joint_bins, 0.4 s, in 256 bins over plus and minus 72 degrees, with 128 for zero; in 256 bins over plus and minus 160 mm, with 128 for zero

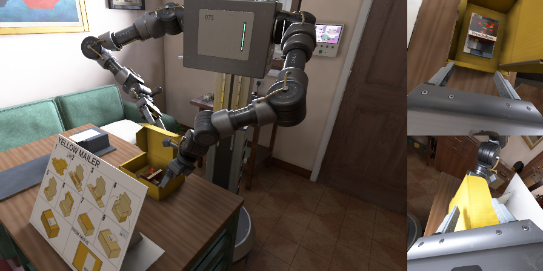R joints 46 63 -119 131 33 -11 -14, 368 -144 219, 54 75 -39, 70 -15 70, 74. L joints 65 9 -102 78 -46 -5 51, 472 -19 78, -10 -47 -88, -98 20 0, 91. Torso joints 921. Base. Camera 1102 347 629, -83 -33 -46, -39 92 4

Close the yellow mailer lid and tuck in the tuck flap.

134 128 128 124 119 127 142 133 128 128 128 128 128 128 128 209 128 128 128 128
